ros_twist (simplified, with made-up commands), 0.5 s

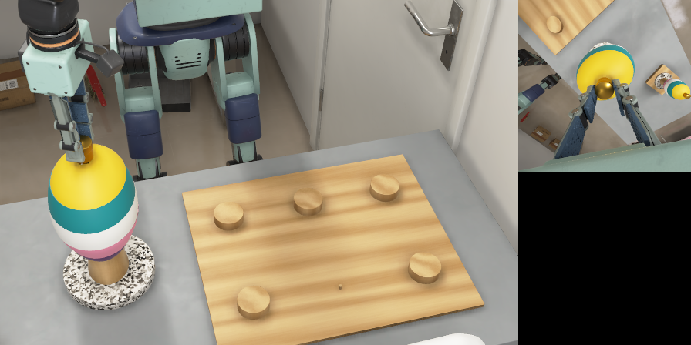R 604 -242 323, -1 -1 -100, 92 -39 -1, 32. Base. Camera 1441 -178 1065, -68 17 -71, 24 97 0

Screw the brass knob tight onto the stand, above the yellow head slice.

twist: {linear: {x: -0.001, y: 0.000, z: -0.002}, angular: {x: 0.00, y: -0.01, z: -2.00}}
gripper: {position: 0.000}
cmd_vel: {linear: {x: 0.000, y: 0.000}, angular: {z: 0.000}}
